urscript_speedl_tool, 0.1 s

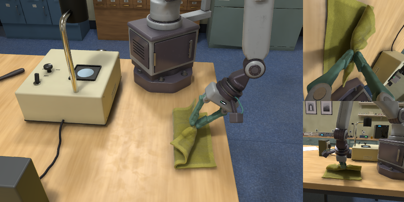R 125 513 565, -56 83 1, -83 -56 4, 3. Camera 578, 0 61 79, 100 0 0

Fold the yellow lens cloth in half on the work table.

speedl(in_tool([-0.002, -0.019, 0.014, 0.00, 0.00, 0.00]), a=5)
rq_move(241)
